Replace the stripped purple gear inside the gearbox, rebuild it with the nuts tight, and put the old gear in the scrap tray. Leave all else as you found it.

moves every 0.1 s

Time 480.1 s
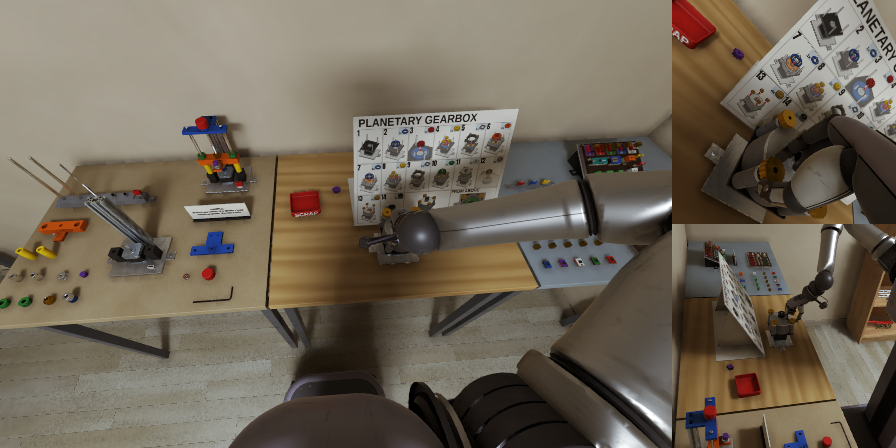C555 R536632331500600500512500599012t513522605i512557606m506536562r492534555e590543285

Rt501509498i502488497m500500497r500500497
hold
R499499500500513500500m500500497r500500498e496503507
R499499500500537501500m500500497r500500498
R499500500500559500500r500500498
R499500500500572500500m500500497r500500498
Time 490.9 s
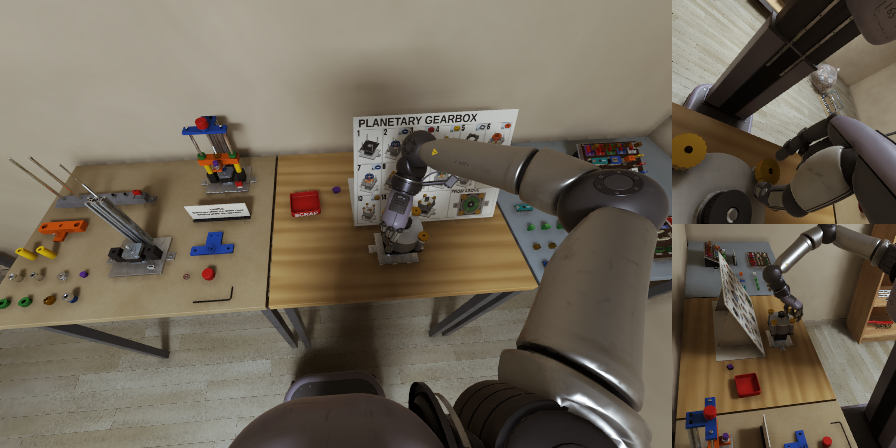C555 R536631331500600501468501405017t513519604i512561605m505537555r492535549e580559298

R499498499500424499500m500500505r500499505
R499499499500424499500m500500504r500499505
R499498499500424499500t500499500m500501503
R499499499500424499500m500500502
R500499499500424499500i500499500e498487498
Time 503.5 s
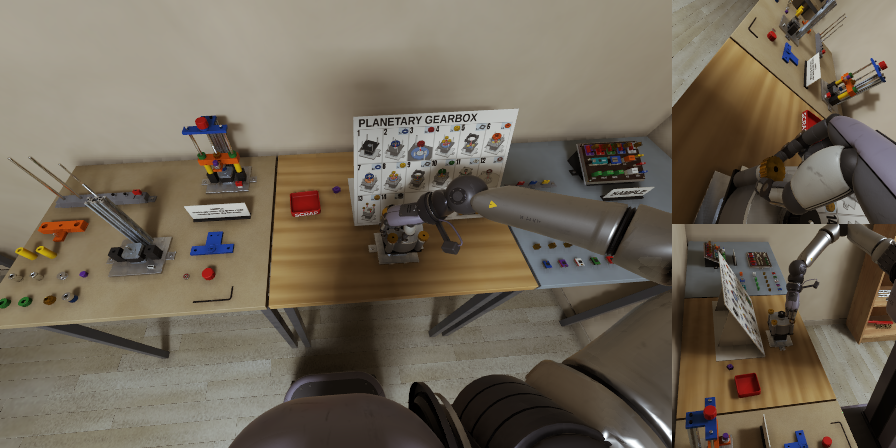C555 R536633331500600500403500526013t514522604i512557606m506538552r492536547e602559275

R500495499500448499500t500497500i500502500
R499494499500434500500t499495500i500502499
R498493499500427501500t500498500
R497494499500424501500t500499500i501500499
R497496499500423501500
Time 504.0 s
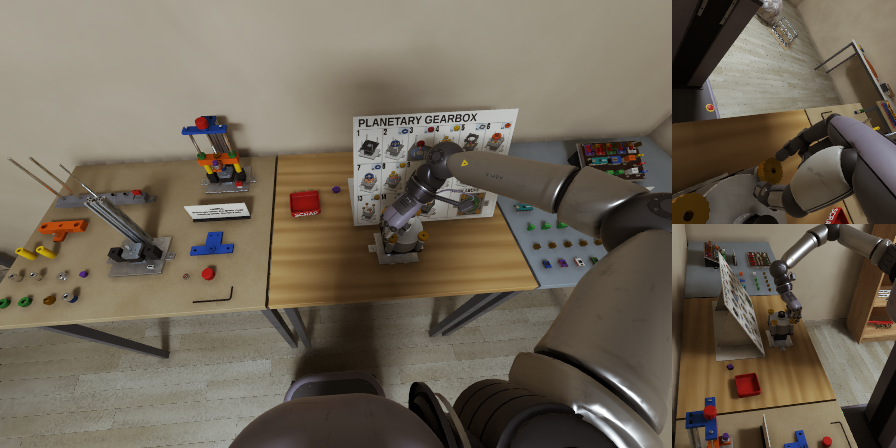C555 R536631331500600501423501436017t513519604i512560605m506538552r492536547e591560289

R498497499499423500500i501502500m500500501r500500501
R499498499499424500500i500501500m500499504r500499504
R499498499500424500500t499500500m500498506
R499499499500424499500m500498506r500499505
R499499499500424499500i500499500m499499506r500499505
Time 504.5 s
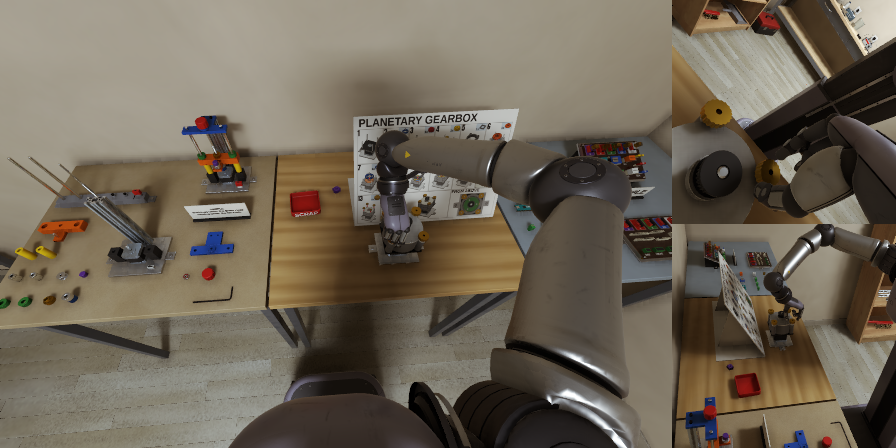C555 R536631331499600501523501403017t513519604i513561605m506536559r492535552e574559302

R499499500500424499500
R499499500500424499500
R499499500500424499500e497488499
R499499499500424499500m500501501r500500501
R499499499500424499500
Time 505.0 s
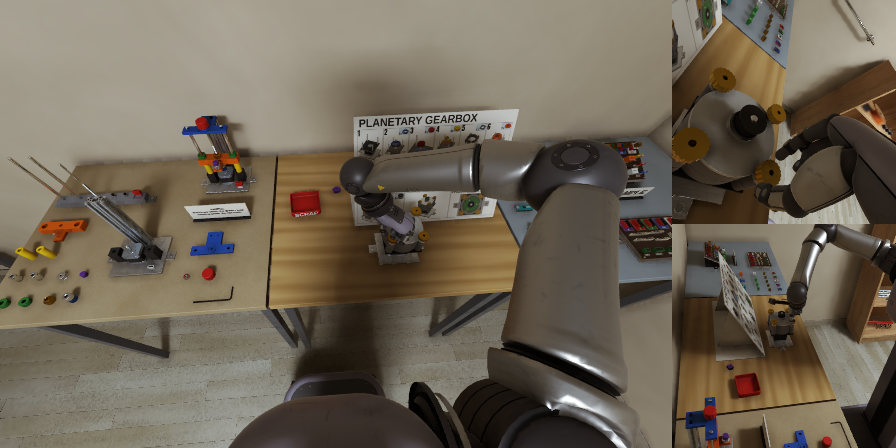C555 R536631331500600501597500476017t513519604i513561605m505536562r492534555e569554303

R499498499500424499500
R499499499500424499500
R499500499500425499500
R499502499500425500500
R498504499500424500500e547499463
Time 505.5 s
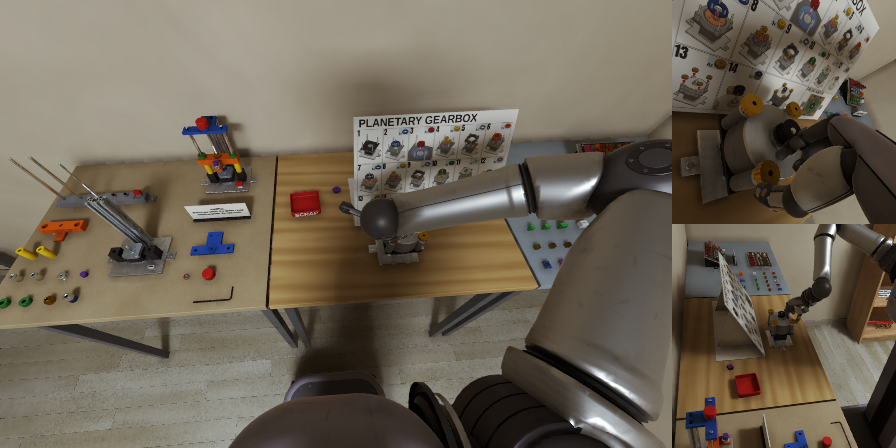C555 R537632332499600500566501575017t513519604i513561605m505537562r492534556e580548295

R498505499500426500500e547505459
R498504498501445499500e536506467
hold
hold
hold
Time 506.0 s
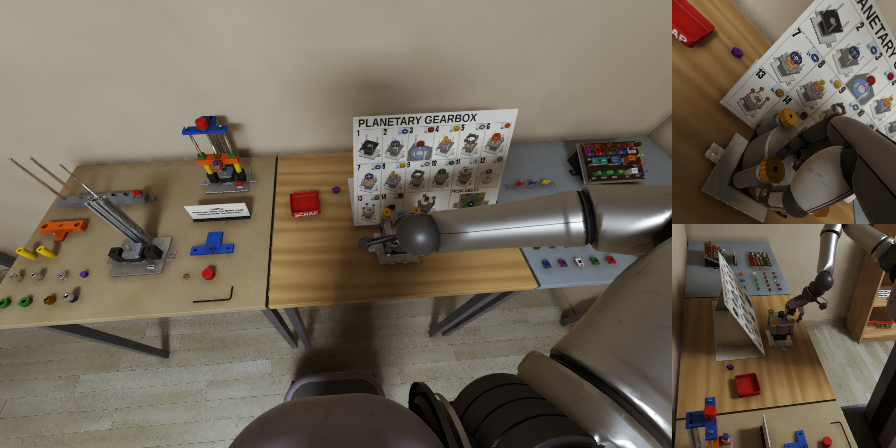C555 R536633331500600500513500599017t513519604i513561605m505537562r492534556e592549284

R499500500500499500500
hold
hold
hold
Rt500504500i500495500
hold
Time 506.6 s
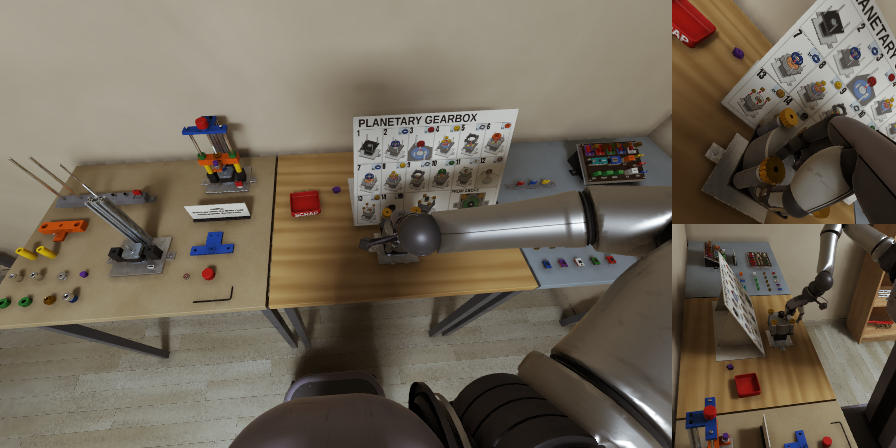C555 R536633331500600500513500599016t513519604i513560605m505537562r492534556e593549284

Ri500495500
Rt500501500i500496500
Rt501515496i502484495m500500499r500500499
Rt504532486i506469484m500500497r500500497
R499499500500510500500t506540478i508462476
R499499500500532500500t505537481i507465480m500500497
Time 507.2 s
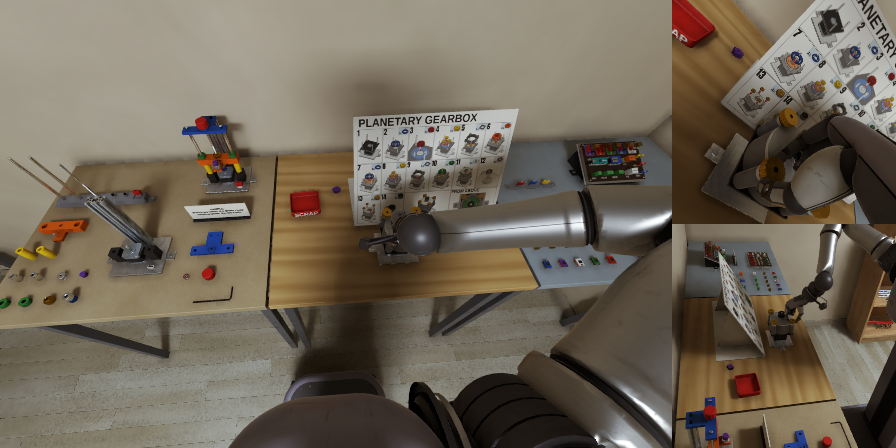C555 R536633331500600500515500599009t513523604i513554605m505537560r492534553e592549284

R499499500500552500500t505536482i507466481m500500497r500500498
R498499500500565500500t504532485i506470484r500500498
R498499500500569500500t503527489i504475489m500500497r500500498e458508535
R499499500500571499500t504524491i503478491r500500498
R499499499500571499500t505519494i502482494m500500498r500500498
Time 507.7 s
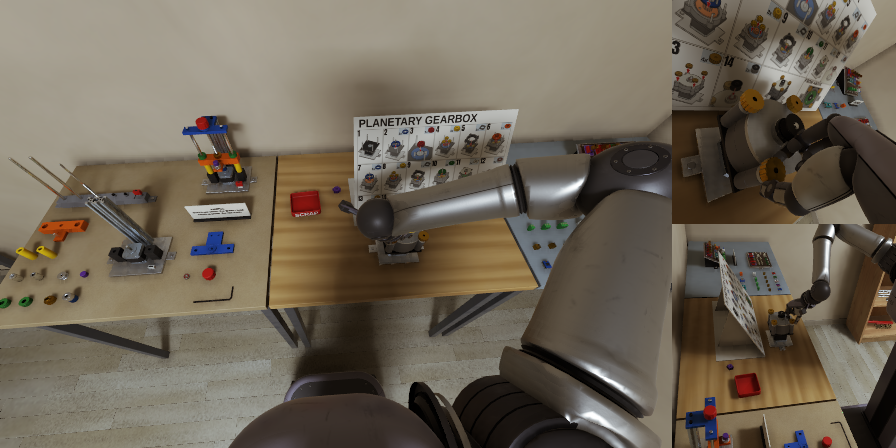C555 R536633331499600500585501553009t508523604i517553605m505537556r492534551e577550298

R499499500500572499500t508517495i499485495m500500498r500500498
R498499500500572500500t511520493i494483493m500500498r500500498
R499499499500571500500t512520493i499483493m500500498r500501498
R499499499500571500500t510517495i500486495m500501498
R499499500500571500500t507515496i500488496
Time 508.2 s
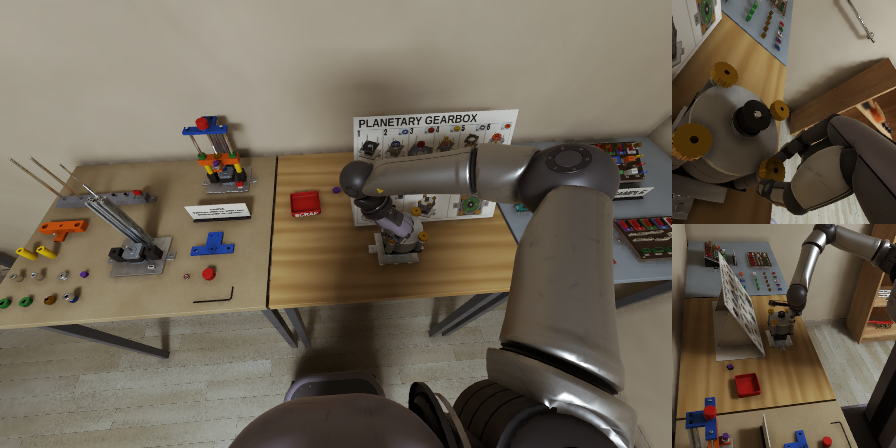C555 R536633331500600500589500455011t513523604i513554605m505537553r492535548e569556304

R499499500500571500500t504514496r499501499e508517499
R500499501500571500500i502488496
R501499500500572500500t501514496i502487496
R501499500500572500500t501516495i503484495r500501500
R500499500500572501500t501518494i503482493
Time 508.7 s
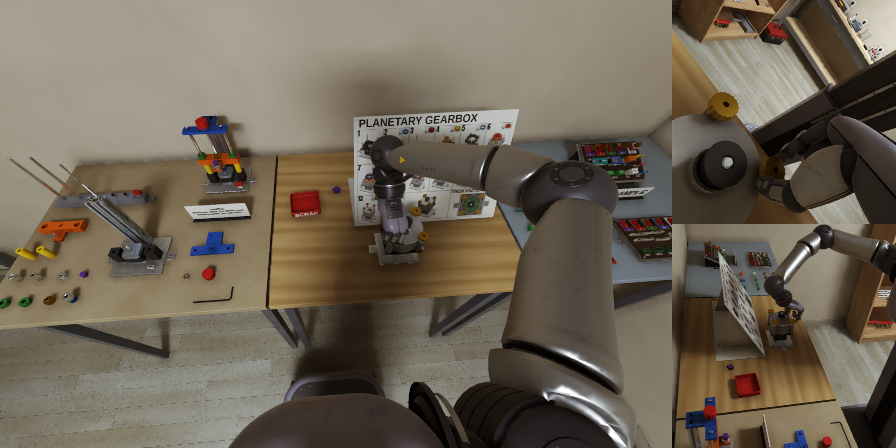C555 R536633331500600500508500400010t515524604i513555605m505538552r491536547e574562302

R500499500500571501500
R500499499500571501500i503481493
R500499499500572500500t501520493
R500499500500568500500t502521492i504479492
R499499500500559501500
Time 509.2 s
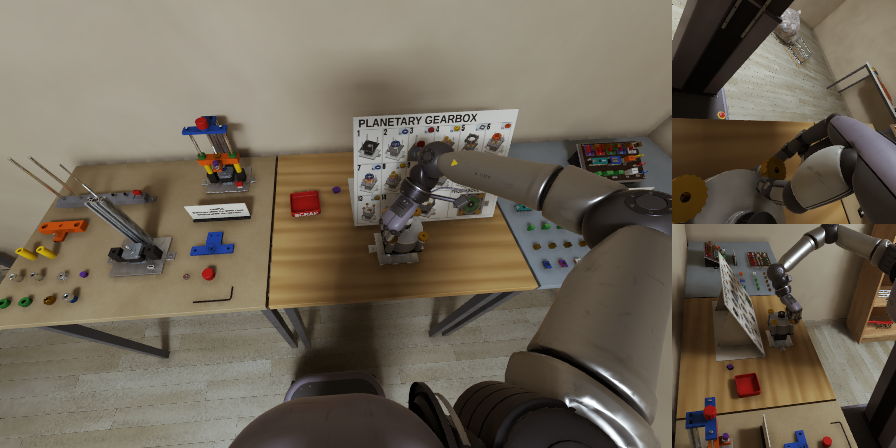C555 R536633331501600500419501441010t513524604i514555605m505538552r491536547e590562290

R499499500500550501500
R499499500500545501500t505523491i502476490
R499499499500543501500t507524491i502475489
R499499500500543501500e519500472
R499499500501543500500t508523492i504477491
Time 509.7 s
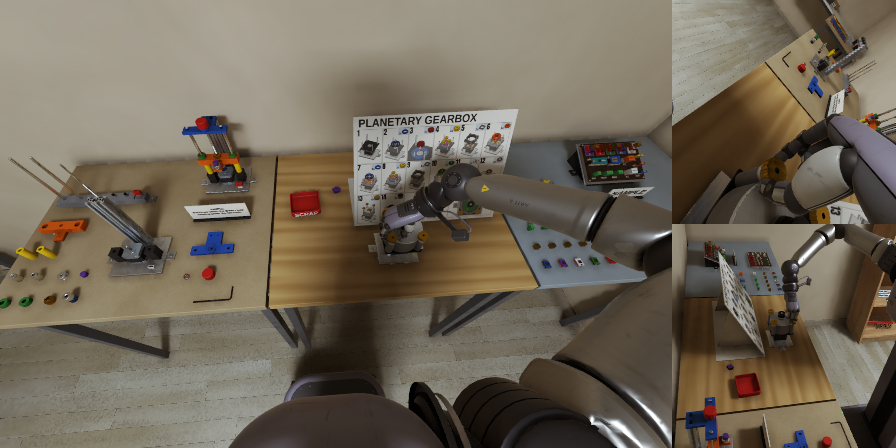C555 R536633331500600500400500504010t511524604i512555605m505538552r491536547e600561279

R500499501500543500500t507520493i503480493
R499499501500536500500t507518494i503482494
R499499500500523501500t508517495i503483495
Rt508515495i503485495
R499499498500504500500t508515496i502486496
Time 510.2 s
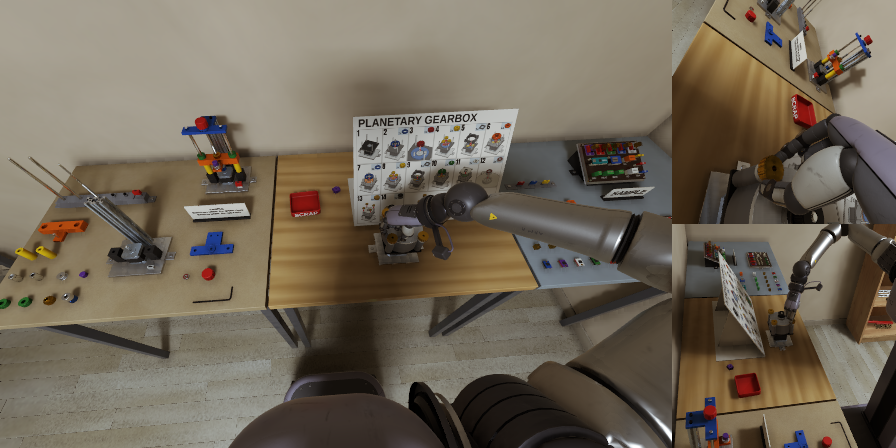C555 R536633332500600500412500547010t510524604i513555605m505538552r491536547e603559272

Rt508514496i501487496
Rt508515495i501485495
hold
Rt507513497i502488497
Rt503505499i501496499
Rt500499500i500501500
Rt500498500i500502500
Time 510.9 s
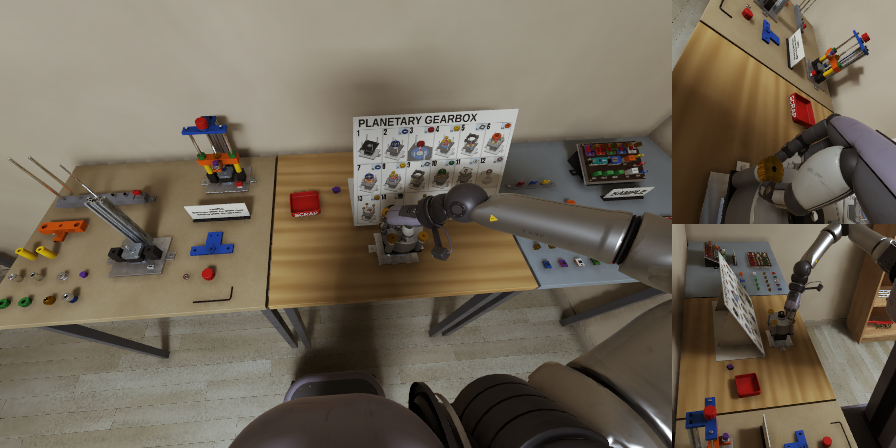C555 R536633332500600500412499548012t509522604i513556605m505538552r491536547e603559272

Rt501497500i500503500
Rt501496500i500504500
Rt502494500i500506500m500499504r500499503
Rm500500505r500499504
Rm500500506r500499504
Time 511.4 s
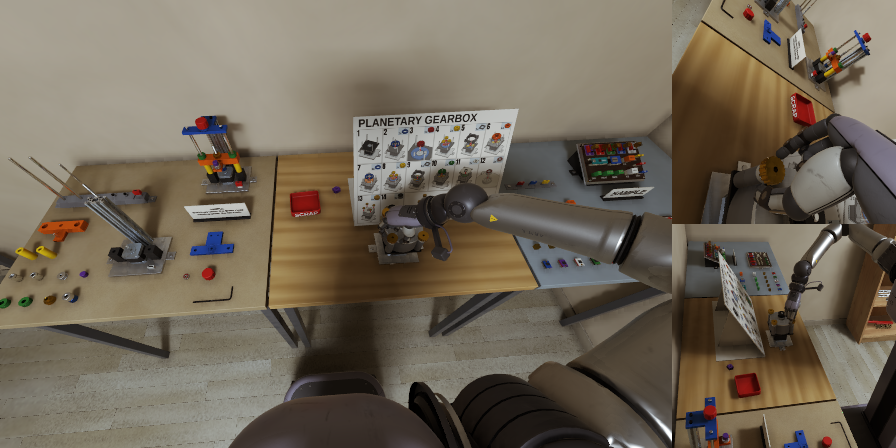C555 R536633331500600500412500548020t511517604i513562606m505537555r491536549e603559273

Rm500500505r500499505
Rm500500504
Rt501500501m500499504r500499504
R499498499
R498489500500495500500t501500500
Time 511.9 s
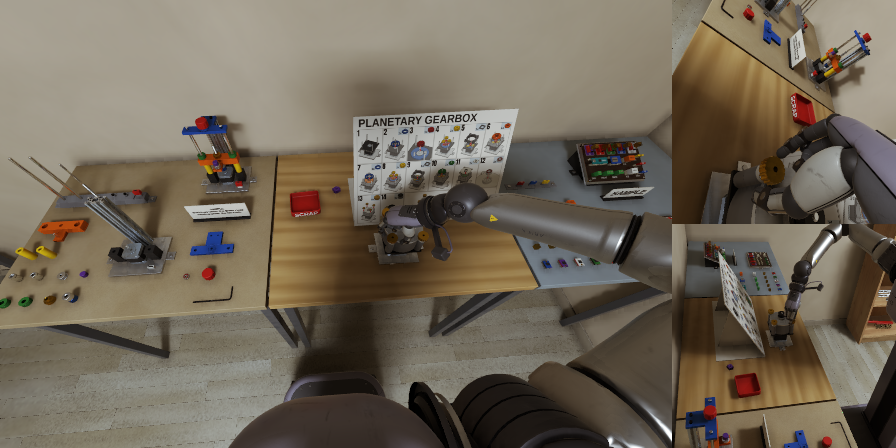C555 R536633331500600500412500547022t512515605i513564606m505536562r491534555e603559273

R498480501501487500500
R496478503501470499500e496504509
R494482505502453499500e488504522
R491488509502439500500e476505539
R488493512502431501500e465503549
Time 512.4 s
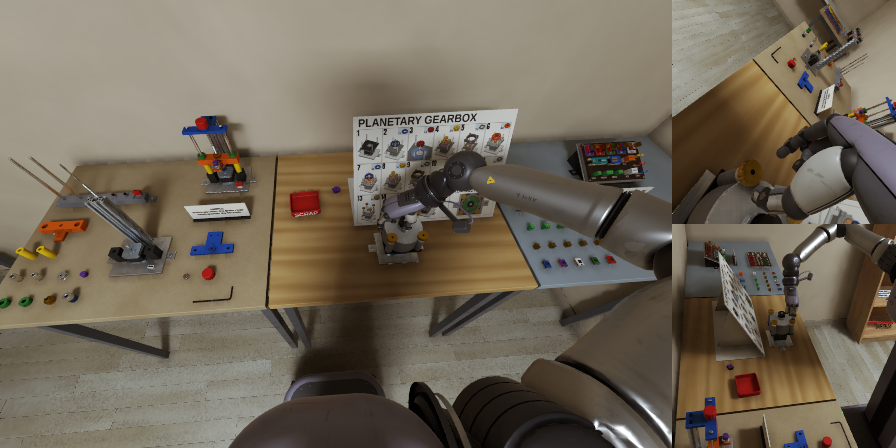C555 R535626334501600502400502494022t513515604i513564606m505536562r491534555e600560278

R486496513502427502500e456504553
R485499513502426503500
R486501512502426503500
R487502512502426503500
R488503513501426502500
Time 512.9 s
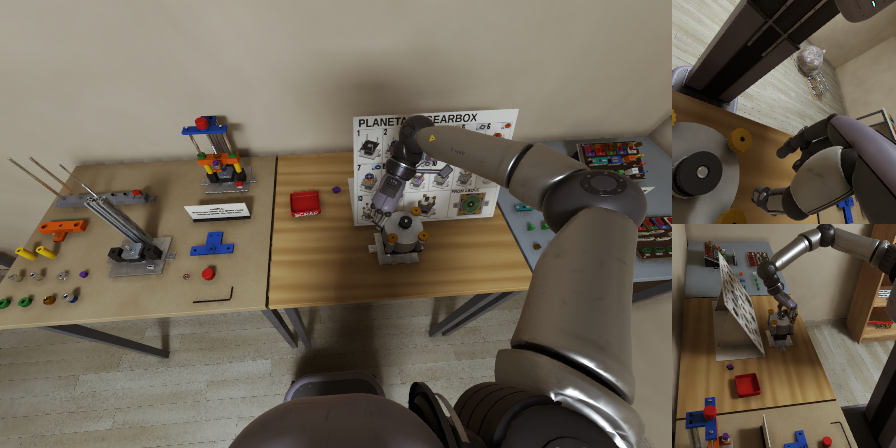C555 R530626339495600503448500415022t513515604i513564606m505536562r491534555e579562299

R488504513500426502500
R488504513500426502500
R488504513500426502500e446497517
R488504513499426502500e450486510
R488503513498426501500e457483506
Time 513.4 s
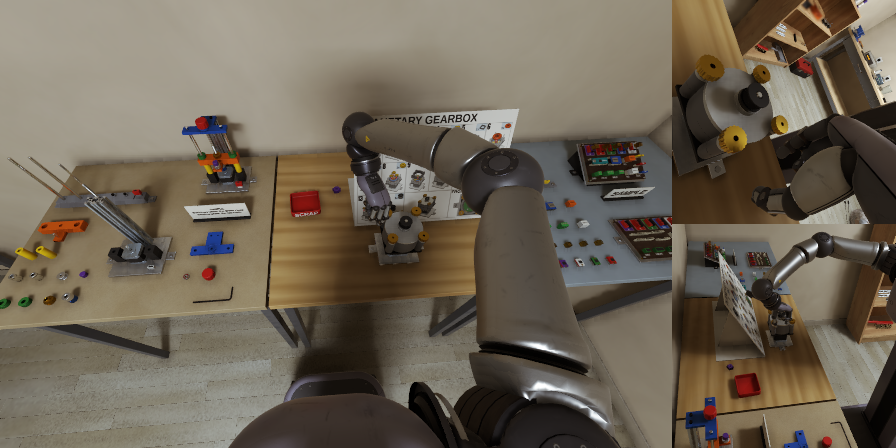C555 R524629345491599495558501419022t513515604i513564606m505536562r491534555e555562309

R488503513498426501500
R487504513498426501500
R487504513497426500500
R487504513497426500500
R487504513497426499500
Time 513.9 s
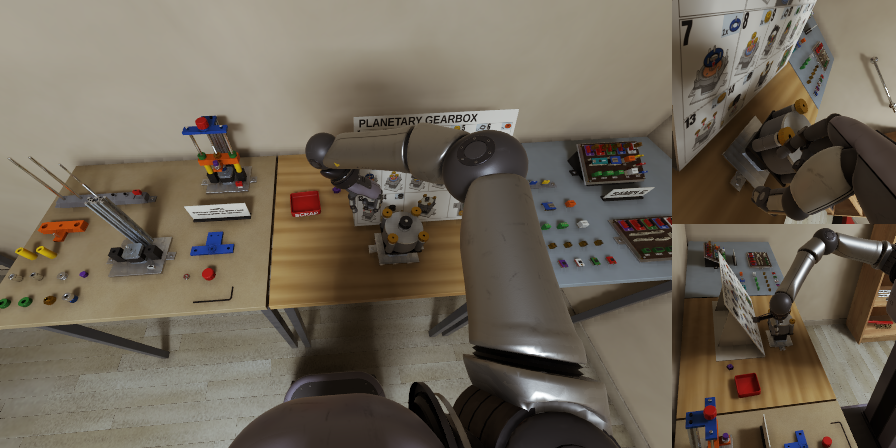C555 R520631351502599486599500512022t513515604i513564606m505536562r491534555e547556309

R486504512498426499500
R485504513498428499500
R483505514498431498500
R475509524499448498500
R464514538500469499500
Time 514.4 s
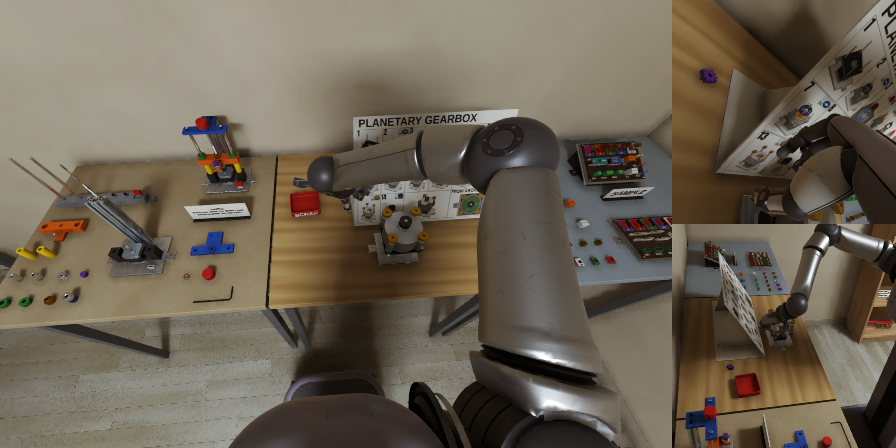C555 R514633357514599491554500584022t513515604i513564606m505536562r491534555e551550308

R458519547
R456519550
R461518544
R467517536
R476517525
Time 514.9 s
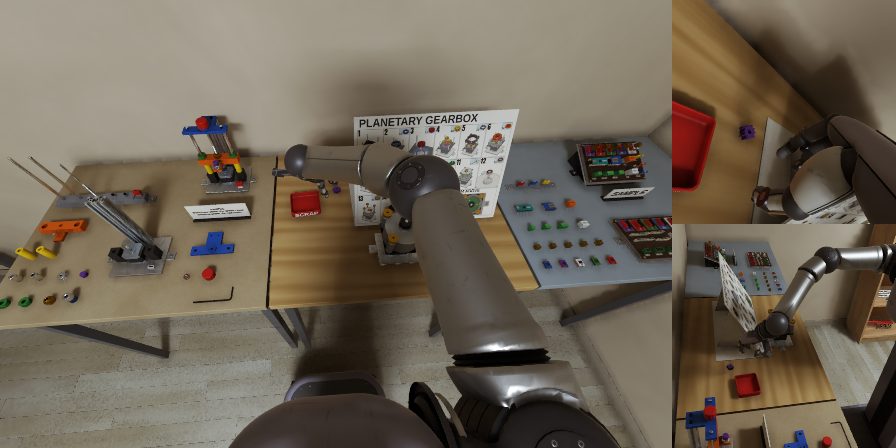C555 R498641376516598492543500590022t513515604i513564606m505536562r491534555e532566310

R485517515
R492513507
hold
R499503500
hold
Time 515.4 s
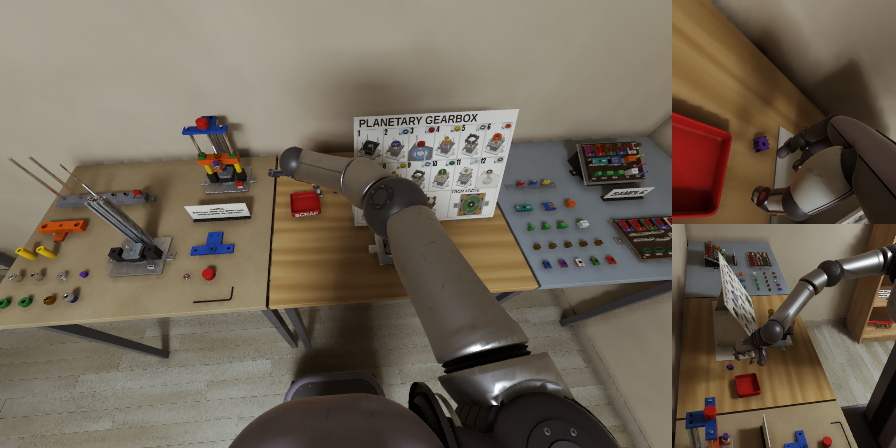C555 R494646380515599493543500590022t513515604i513564606m505536562r491534555e524574308

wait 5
R500498499
hold
hold
hold
R500499499
R501499498 B501501500
R502499496 B503502500
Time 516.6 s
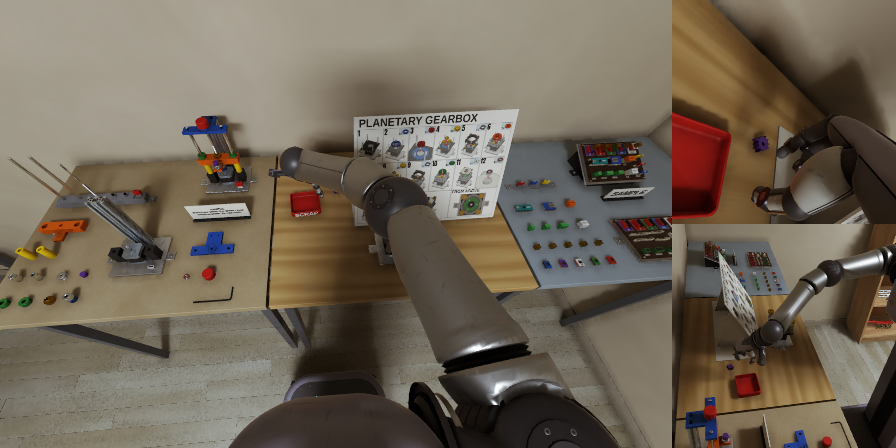C555 R495646380515599493544500590022t513515604i513564606m505536562r491534555e524574308

R504499494 B505503500
R505500492 B507504500
R507500490 B509506499
R508499488 B510507499
R509499486 B511507500
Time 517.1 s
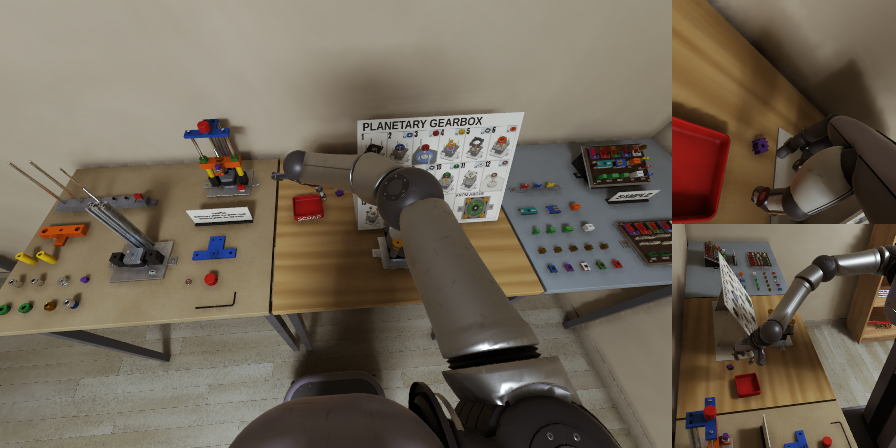C555 R497646377515599493544500590022t513515604i513564606m505536562r491534555e529570309

R510499485 B512507500
R512499484 B512508500
R512499483 B512508499
R511499482 B513508499
R511499483 B513508500
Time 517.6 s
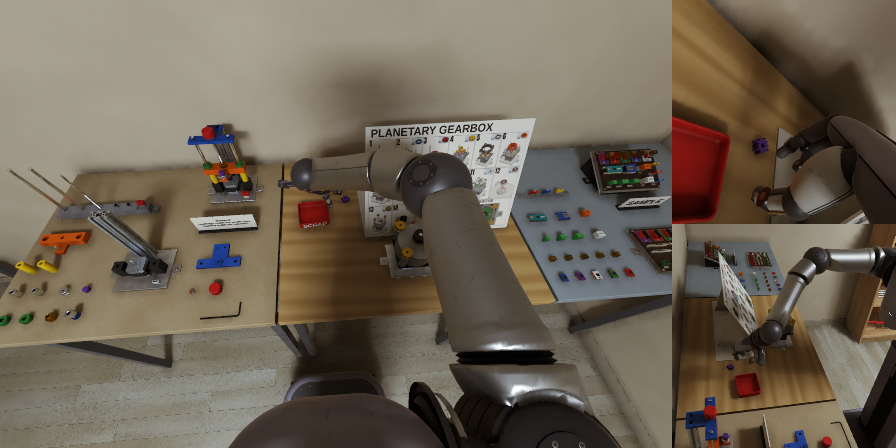C555 R502646371515599493544500590022t513515604i513564606m505536562r491534555e536564310

R511500484 B512508500
R511499484 B512508500
R510499485 B511507500
R509499487 B509506500
R507499488 B508505499
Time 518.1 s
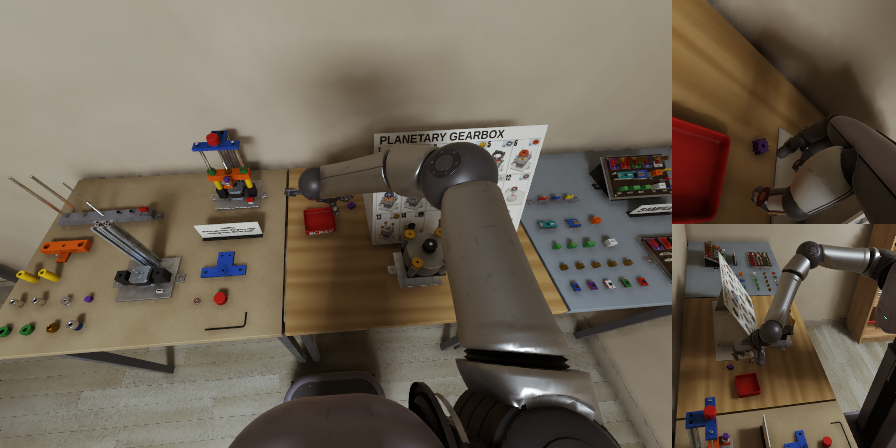C555 R506646365515599493544500590022t513515604i513564606m505536562r491534555e542560310

R506499489 B506504499
R505499492 B504503500
B503502500
hold
hold
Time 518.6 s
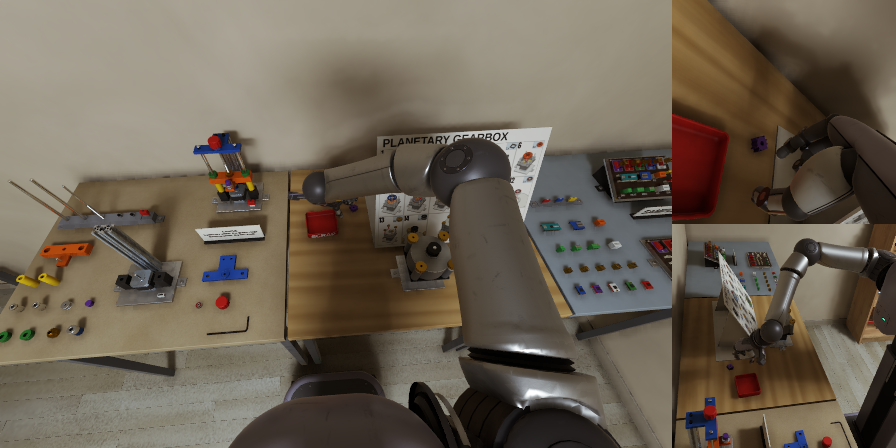C555 R508646362515599493544500590022t513515604i513564606m505536562r491534555e544559310

hold
hold
hold
R505503509
R511507519500499500500
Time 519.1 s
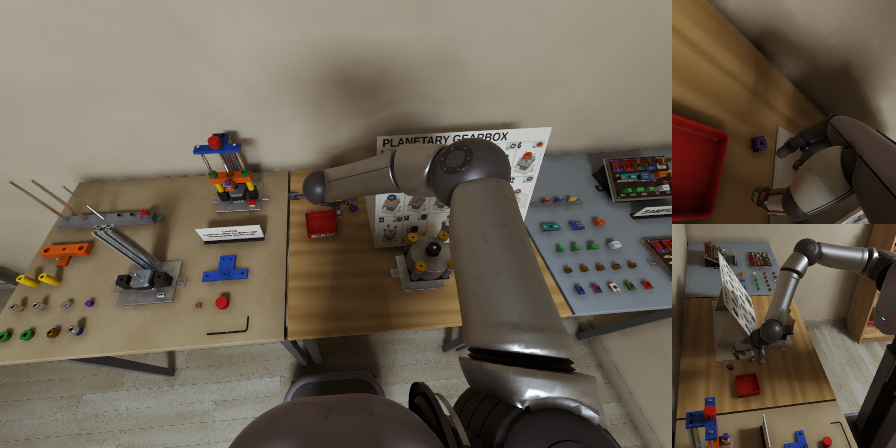C555 R509646363515599493544500590022t513515604i513564606m505536562r491534555e544559310

R515510527
R516510529500499499500
R514509525
R511507519
R506504512
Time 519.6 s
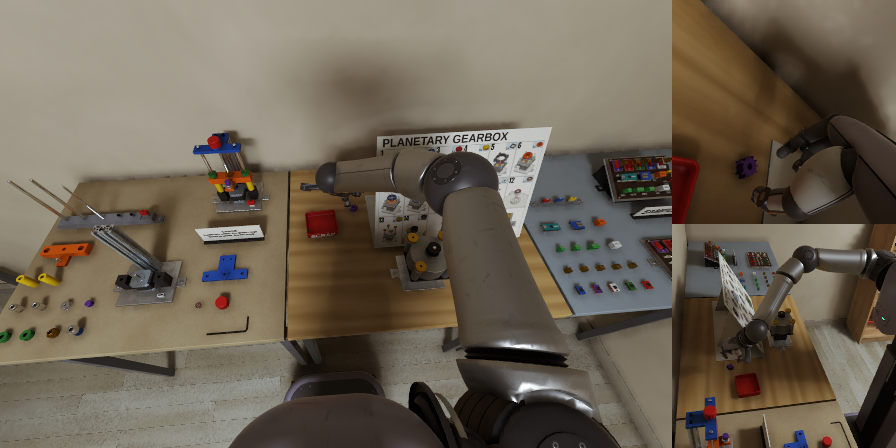C555 R515650373516598492543500590022t513515604i513564606m505536562r491534555e543565310

hold
hold
hold
R500499499500499500500
hold
hold
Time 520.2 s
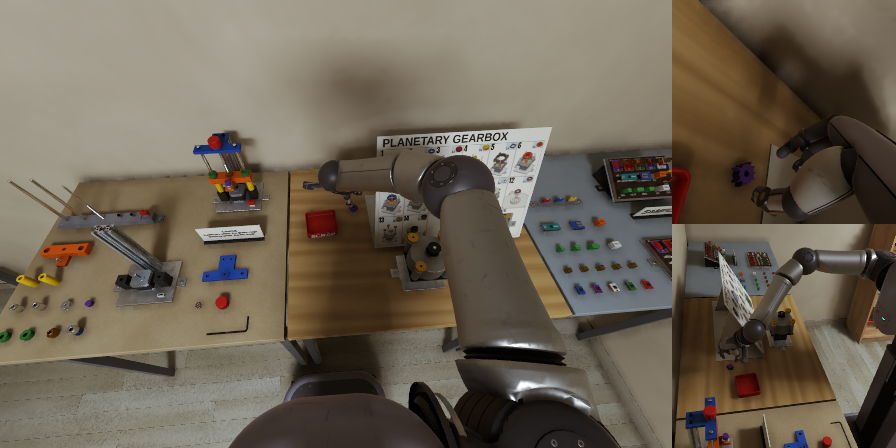C555 R516651375516598493542500591022t513515604i513564606m505536562r491534555e543566310

hold
R499507499
R499515499
R499521499
R500522499
